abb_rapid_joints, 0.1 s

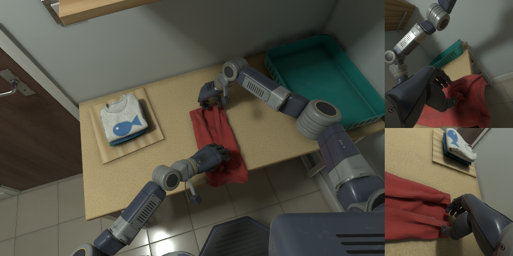R joints 5 76 -73 34 87 -67 -44, 648 -23 845, -6 -14 -99, 40 90 -16, 34, tips 15 22 124, 21 71 125, 4 72 125, -13 72 122, -28 74 109. L joints 65 60 -106 111 93 -33 -42, 395 26 862, 13 -40 -91, -27 86 -42, 34, tips 15 -22 124, 21 -72 125, 4 -71 125, -13 -72 122, -27 -74 109. Torso joints 529. Base. Camera 131 126 1687, 46 -4 -88, -26 -96 -9
T_ROB_R: MoveAbsJ [5.1,76.3,-72.8,33.8,87.0,-66.5,-43.6], vmax, fine, tool0;
T_ROB_R: g_MoveTo 34.4;
T_ROB_R: Set_thumb [14.5,22.2,124.3];
T_ROB_R: Set_index [21.1,71.3,125.4];
T_ROB_R: Set_middle [3.7,71.9,125.5];
T_ROB_R: Set_ring [-12.8,72.2,122.0];
T_ROB_R: Set_little [-27.8,74.1,109.2];
T_ROB_L: MoveAbsJ [64.8,59.9,-105.7,111.0,93.0,-32.9,-42.4], vmax, fine, tool0;
T_ROB_L: g_MoveTo 34.4;
T_ROB_L: Set_thumb [15.1,-22.1,124.3];
T_ROB_L: Set_index [20.9,-71.6,125.2];
T_ROB_L: Set_middle [3.9,-71.4,125.3];
T_ROB_L: Set_ring [-12.7,-72.1,121.7];
T_ROB_L: Set_little [-27.3,-73.9,109.4];
Set_torso [529.3];
Set_base [0.0,0.0,0.0];

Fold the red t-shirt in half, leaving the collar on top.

T_ROB_R: MoveAbsJ [6.8,76.6,-72.5,37.6,86.0,-65.8,-39.0], vmax, fine, tool0;
T_ROB_R: g_MoveTo 35.6;
T_ROB_R: Set_thumb [14.6,21.4,124.3];
T_ROB_R: Set_index [21.0,71.5,125.4];
T_ROB_R: Set_middle [3.7,72.5,125.5];
T_ROB_R: Set_ring [-12.8,72.7,122.0];
T_ROB_R: Set_little [-27.8,74.6,109.2];
T_ROB_L: MoveAbsJ [65.0,63.6,-104.5,113.8,89.6,-33.0,-34.6], vmax, fine, tool0;
T_ROB_L: g_MoveTo 35.6;
T_ROB_L: Set_thumb [15.5,-21.2,124.3];
T_ROB_L: Set_index [20.8,-72.1,125.2];
T_ROB_L: Set_middle [3.9,-71.7,125.3];
T_ROB_L: Set_ring [-12.6,-72.0,121.7];
Set_base [-0.2,0.0,0.0];
